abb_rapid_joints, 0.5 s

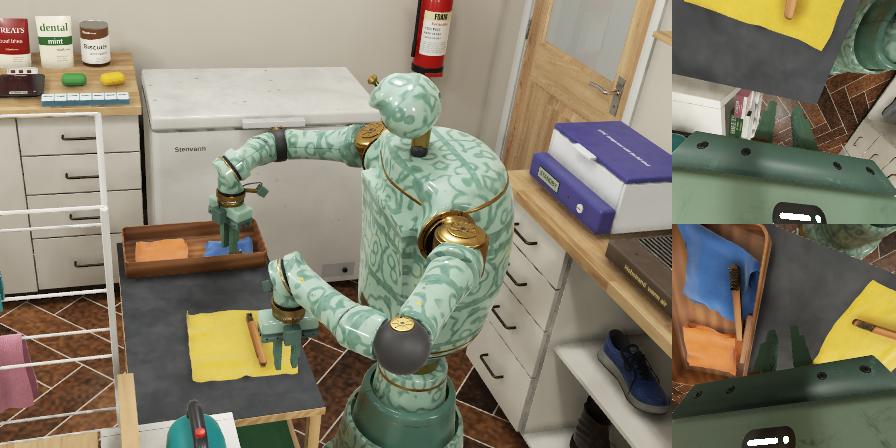R joints 71 51 -64 117 122 -127 -105, 433 -236 114, 1 0 -100, -50 87 -1, 19. L joints 96 54 -95 125 118 -103 13, 394 216 114, -1 -1 -100, -100 0 1, 22. Torso joints 318. Base. Camera 712 1371 1132, -28 -82 -50, -96 28 8
T_ROB_R: MoveAbsJ [70.8,51.2,-63.5,117.0,121.7,-126.7,-104.5], vmax, fine, tool0;
T_ROB_R: g_MoveTo 18.9;
T_ROB_L: MoveAbsJ [95.9,54.4,-95.1,125.1,117.8,-102.6,13.1], vmax, fine, tool0;
T_ROB_L: g_MoveTo 21.8;
Set_torso [318.5];
Set_base [0.0,0.0,0.0];

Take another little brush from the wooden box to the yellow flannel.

T_ROB_R: MoveAbsJ [68.5,58.6,-61.5,115.1,120.0,-123.1,-103.0], vmax, fine, tool0;
T_ROB_L: MoveAbsJ [95.9,54.4,-95.1,125.1,117.8,-102.7,13.1], vmax, fine, tool0;
Set_base [-0.1,0.0,0.0];
